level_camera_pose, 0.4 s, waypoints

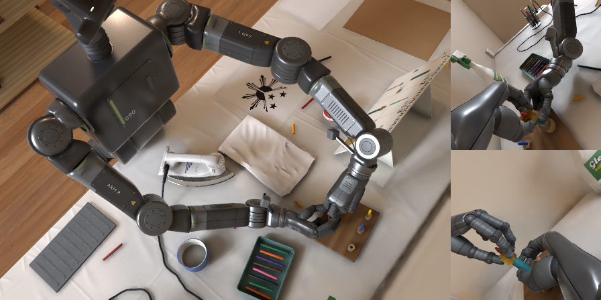R 141 1190 455, 91 0 42, 42 0 -91, 10, tips 16 33 124, 24 59 125, 7 59 125, -10 43 56, -22 42 51. L 144 1141 459, -1 100 0, 65 1 76, 15, tips 14 -31 124, 24 -61 125, 6 -62 125, -10 -43 56, -22 -42 51. Base. Camera 1270, -12 86 49, 99 14 0
R535798364591500542542500409010t500500500i500500500m500500500r500500500l500500500 L536785365499600500565501576015t500500500i500500500m500500500r500500500l500500500 B500500500

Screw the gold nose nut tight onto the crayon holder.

R535797364591500543543500409000t502520493i498490496m499492497l501500500 L536785365500600501567500574019t500502500i500497500m500498500
